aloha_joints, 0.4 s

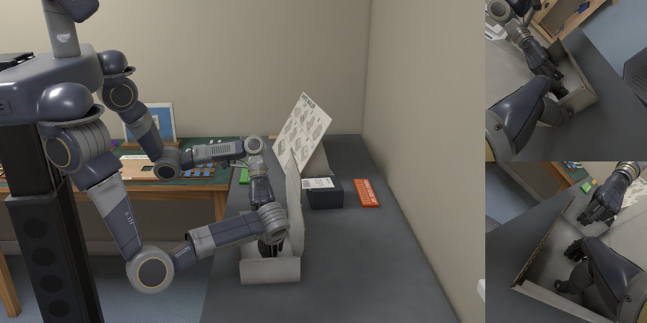R joints 30 31 -54 71 59 -76 -71, 466 -72 17, 1 1 -100, 7 100 1, 58, tips 15 10 124, 20 84 125, 4 82 125, -12 83 122, -28 86 109. L joints 25 29 -37 74 56 -89 -81, 466 98 46, 4 -4 -100, 5 100 -4, 12, tips 15 -33 123, 23 -61 124, 6 -61 123, -10 -43 54, -22 -42 51. Torso joints 601. Base. Camera 353 -1031 749, 6 91 -40, 100 -9 -5
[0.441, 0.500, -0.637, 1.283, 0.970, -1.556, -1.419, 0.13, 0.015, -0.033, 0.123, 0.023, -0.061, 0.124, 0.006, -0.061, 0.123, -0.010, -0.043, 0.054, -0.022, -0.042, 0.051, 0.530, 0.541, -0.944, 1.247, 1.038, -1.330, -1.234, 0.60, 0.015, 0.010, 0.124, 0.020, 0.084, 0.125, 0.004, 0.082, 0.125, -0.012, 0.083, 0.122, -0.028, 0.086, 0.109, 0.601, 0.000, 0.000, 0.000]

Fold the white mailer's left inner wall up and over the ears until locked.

[0.430, 0.507, -0.631, 1.216, 0.982, -1.545, -1.428, 0.00, 0.017, -0.051, 0.117, 0.022, -0.055, 0.122, 0.006, -0.058, 0.121, -0.010, -0.043, 0.057, -0.022, -0.042, 0.051, 0.526, 0.530, -0.940, 1.196, 1.059, -1.310, -1.284, 0.58, 0.015, 0.012, 0.124, 0.021, 0.081, 0.125, 0.004, 0.082, 0.125, -0.012, 0.084, 0.122, -0.028, 0.086, 0.109, 0.598, 0.000, 0.000, 0.000]
